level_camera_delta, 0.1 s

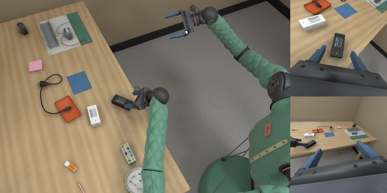R 153 915 1035, -95 31 -8, -18 -32 93, 110. L -44 1128 712, -67 67 32, 43 0 90, 79. Camera 1205, 2 84 55, 100 -3 0

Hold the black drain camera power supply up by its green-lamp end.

R499500500500500500500 L491531504500500500500
